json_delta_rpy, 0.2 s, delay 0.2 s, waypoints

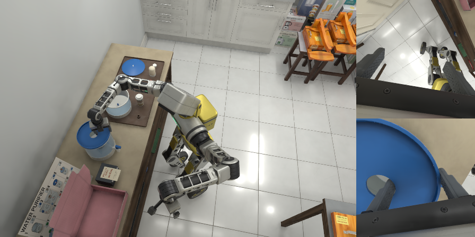R 500 -271 210, -2 -1 -100, -98 22 1, 79. L 370 400 508, 0 0 -100, 0 -100 0, 110. Base. Camera 468 626 1591, -27 -46 -85, -87 49 1

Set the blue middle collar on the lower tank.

{"right": {"position": {"x": -2.3, "y": 0.2, "z": -3.2}, "rotation": {"roll": 0.1, "pitch": -0.3, "yaw": 0.0}, "grip": 0.63}, "left": {"position": {"x": -0.2, "y": -0.1, "z": 0.1}}, "base": {"forward": -0.2, "left": 0.0, "turn_left": 0.0}}
